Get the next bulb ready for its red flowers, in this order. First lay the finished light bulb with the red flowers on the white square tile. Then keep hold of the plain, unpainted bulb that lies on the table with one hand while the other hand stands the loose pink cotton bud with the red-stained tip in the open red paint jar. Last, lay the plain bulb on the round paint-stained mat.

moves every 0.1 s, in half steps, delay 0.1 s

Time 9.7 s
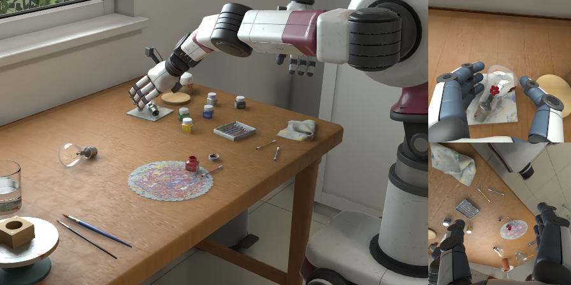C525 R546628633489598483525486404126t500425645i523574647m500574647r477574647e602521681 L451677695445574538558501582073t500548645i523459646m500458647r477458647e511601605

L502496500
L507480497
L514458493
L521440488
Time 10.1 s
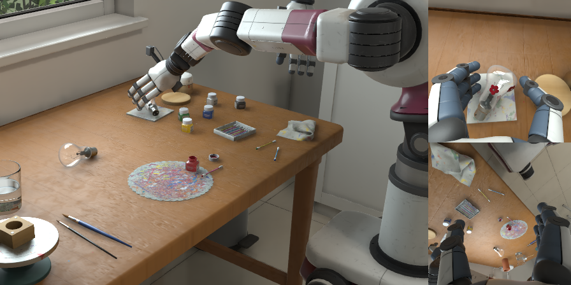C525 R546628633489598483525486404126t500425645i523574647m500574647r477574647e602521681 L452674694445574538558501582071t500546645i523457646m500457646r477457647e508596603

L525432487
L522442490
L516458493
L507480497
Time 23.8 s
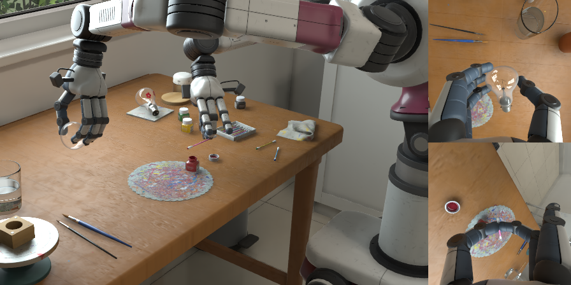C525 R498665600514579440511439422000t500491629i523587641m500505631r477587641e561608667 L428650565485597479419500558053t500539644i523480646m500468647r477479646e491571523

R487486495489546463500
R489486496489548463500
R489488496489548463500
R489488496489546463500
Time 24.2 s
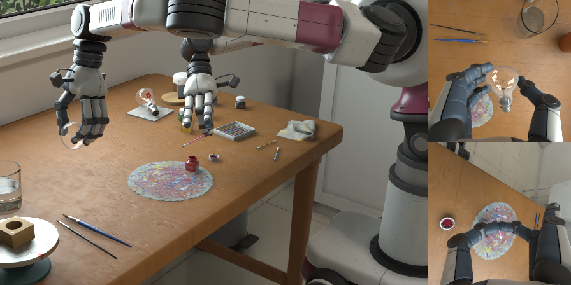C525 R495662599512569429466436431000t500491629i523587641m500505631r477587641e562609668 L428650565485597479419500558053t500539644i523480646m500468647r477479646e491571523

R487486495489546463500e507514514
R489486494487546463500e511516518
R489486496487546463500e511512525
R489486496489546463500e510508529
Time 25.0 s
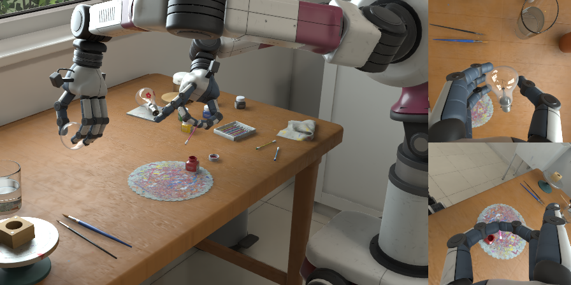C525 R490655596492555417406467487000t500491629i523587641m500505631r477587641e566611678 L428650565485597479419500558053t500539644i523480646m500468647r477479646e491571523

R491488496489546463500
R491494496489542465500
R492506498490538469500
R496524501494526480500e507512507
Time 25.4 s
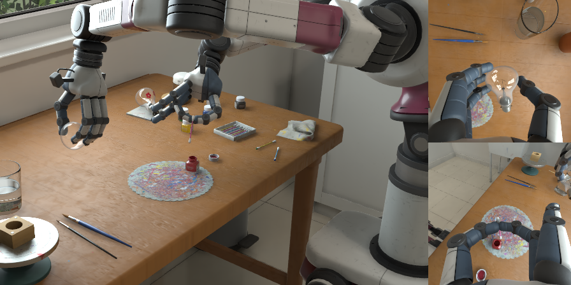C525 R487654595478552417402493521000t500491629i523587641m500505631r477587641e568608683 L428650565485597479419500558053t500539644i523480646m500468647r477479646e491571523

R499534504498512491500
R502526502
hold
R500502500
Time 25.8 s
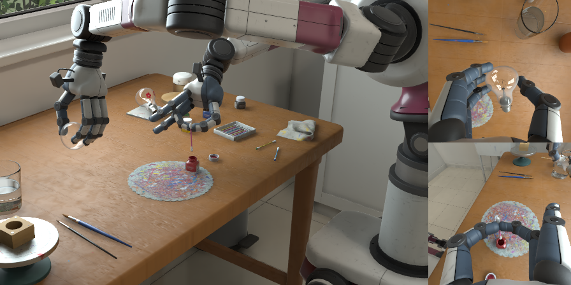C525 R487659596475552418404500530000t500491629i523587641m500505631r477587641e569612683 L428650565485597479419500558053t500539644i523480646m500468647r477479646e491571523

hold
hold
R500508502
R502516502
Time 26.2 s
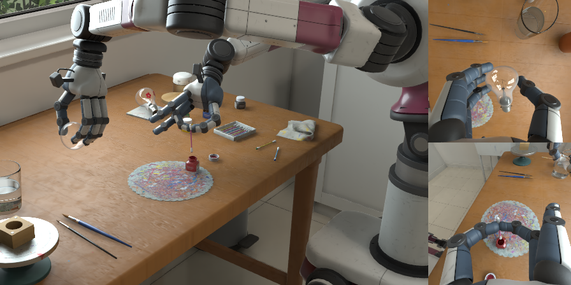C525 R487659596475552418404500529000t500491629i523587641m500505631r477587641e569612682 L428650565485597479419500558053t500539644i523480646m500468647r477479646e491571523

R504524503
R501528504
R501528506 Lm500516496r500502499
R503528505
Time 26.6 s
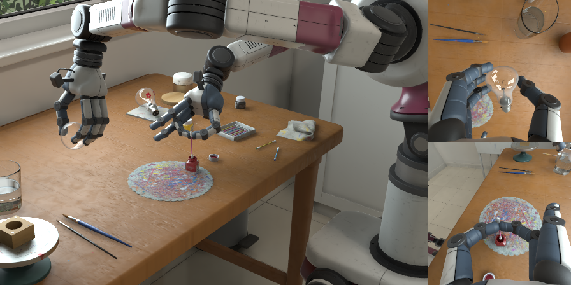C525 R487665597475552418404500529000t500491629i523587641m500505631r477587641e570615682 L428650565485597479419500558053t500539644i523480646m500468647r477479646e491571523

R503526505
R501522504
R502514502
R500506502
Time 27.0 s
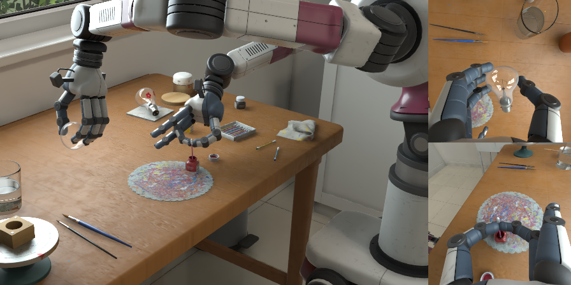C525 R488670597475552418404500529000t500491629i523587641m500505631r477587641e570618681 L428650565485597479419500558053t500539645i523480646m500469647r477479645e491571523

hold
hold
R500498500i500507495m500496497r500507495
Rt500501499m500499499
R502498502t500497500i500507495m500504500r500507495
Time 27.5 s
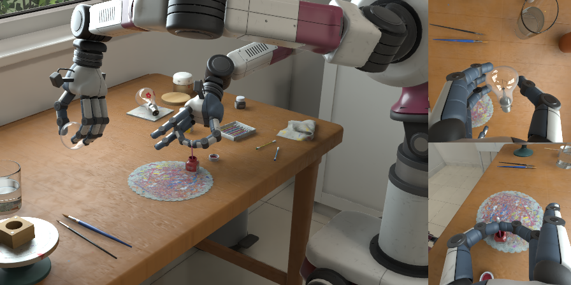C525 R488670597475552418404500529000t500491629i523588640m500505631r477588640e570618681 L428650565485597479419500558053t500539645i523480646m500469647r477479645e491571523

R501498504t500488501i500511491m500513500r500511491
Rt500483500m500518500
R502494502t500486500i500508494r500508494
R504484511i500505496r500505496
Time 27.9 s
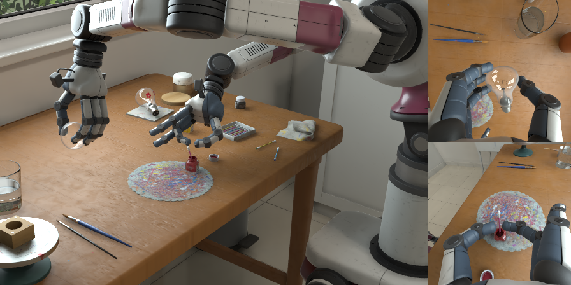C525 R488669598475552418404500529020t500480630i523595636m500518631r477595636e571617682 L428650565485597479419500558053t500539645i523480646m500469647r477479645e491571523

R506470522i500504496r500504496
R507454524i500504497r500504497
R506442520i500506494r500506494e506470530
R503448513i500507494r500507493
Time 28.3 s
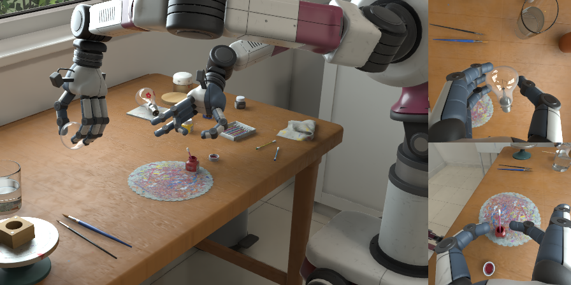C525 R489661602474552418404500530032t500474629i523597634m500524631r477597634e572612688 L428650565485597479419500558053t500539645i523480646m500469647r477479645e491571523

R503462507i500504496r500504496
R502480502i500504496r500504496
Ri500502498
Rr500504496
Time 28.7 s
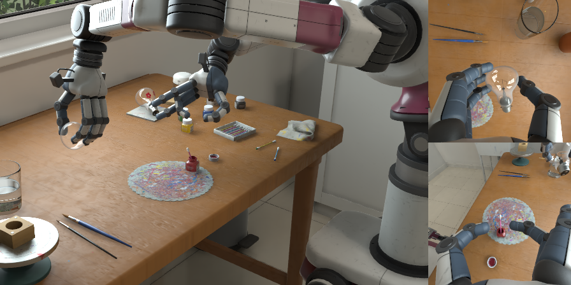C525 R490655604475552418404500529032t500474629i523602630m500524631r477598633e572609690 L428650565485597479419500558053t500539645i523480646m500469647r477479645e491571523

hold
R502500502 L504500501
R512500519 L523506507500496500500
R525500538r500504496 L546512514500492500500
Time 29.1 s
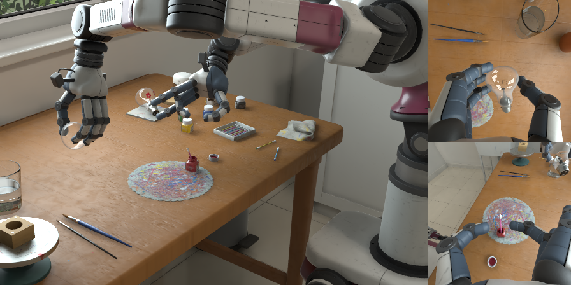C525 R491655606475552418404500529032t500474629i523603629m500524631r477598633e573609692 L431651566486597478418500557053t500539645i523480646m500469647r477479645e491571523

R535500550 L575520523500488500500
R538500553 L594526527500484500500
R540500555498500500500e543504550 L604528531500482500500
R538500555r500504496e546506546 L606528532500482498500
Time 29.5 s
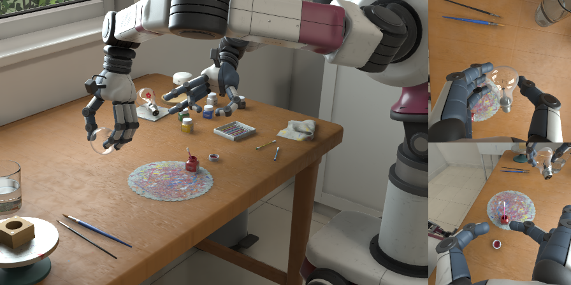C525 R499655616474551418405500530032t500474629i523603629m500524631r477598634e582608702 L449655571487596477412499548053t500539645i523480646m500469647r477479645e492570519

R533500548e539504537 L608530532500482498500
R525500536e529500528 L600534529500482498500
R514500519e515500515 L581544521500486498500
R505500507e505500505 L557554512500490498500
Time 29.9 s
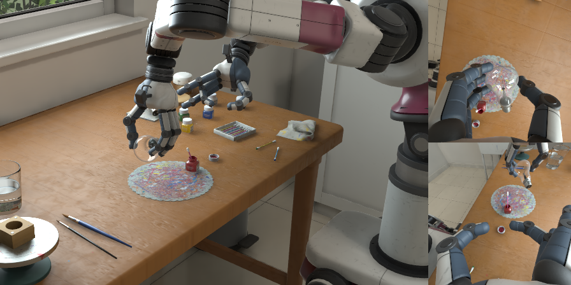C525 R504655624474551418405500530032t500474629i523603629m500524631r477597634e588609708 L470663576490596475407500537053t500539645i523480646m500469647r477479645e491571521

Rr500504497 L530552502502494498500
L509544494
L501526494
Rr500504496
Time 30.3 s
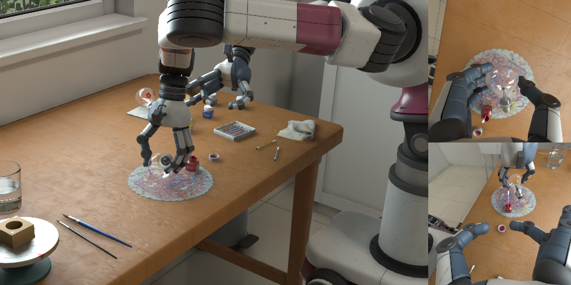C525 R504655624475551418404500530032t500474629i523603629m500524631r477600632e588608708 L473672576491597476406500535053t500539645i523480646m500469647r477479645e490574523

hold
Rr500504497
L498502500
L498514500
Rr500501499 L498526498498500500500
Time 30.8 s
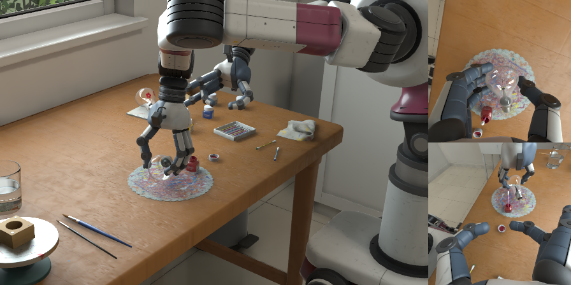C525 R504655624475551418404500530032t500474629i523603629m500524631r477602630e588608708 L473673576491597476406500535053t500539645i523480646m500469647r477479645e490575523

L498526498
L500520500
L500510500
hold
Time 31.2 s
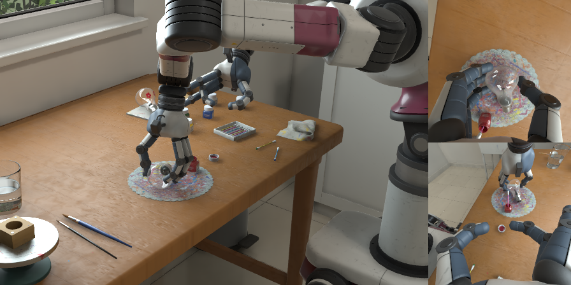C525 R504655624475551418404500530032t500474629i523603629m500524631r477602629e588608708 L473678576491597475406500535053t500539645i523480646m500469647r477479645e489577525

hold
Lt500492500m500512498
Lt500497500m500504499r500501500
Lt500501500i500499500m500499500r500499500
Lt500502500i500497500m500498500r500497500
Lt500503500i500496500m500497500r500496500
Lt500504500i500495500m500496500r500495500
